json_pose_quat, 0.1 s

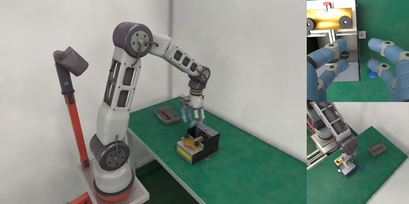R 750 -1 149, -10 0 -99, 3 100 0, 31, tips 19 -23 147, 18 23 147, -18 23 147, -18 -24 147. Base. Camera 119 -625 715, 48 74 -46, 83 -56 -3
{"arm": {"position": [0.750, -0.001, 0.149], "rotation": [0.052, -0.014, -0.999, 0.000], "gripper": 0.031, "thumb": [0.019, -0.023, 0.147], "index": [0.018, 0.023, 0.147], "middle": [-0.018, 0.023, 0.147], "ring": [-0.018, -0.024, 0.147]}, "base": [0.000, 0.000, 0.000]}

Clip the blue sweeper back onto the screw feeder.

{"arm": {"position": [0.801, 0.016, 0.149], "rotation": [0.101, -0.010, -0.995, -0.001], "index": [0.018, 0.024, 0.147], "ring": [-0.018, -0.023, 0.147]}}
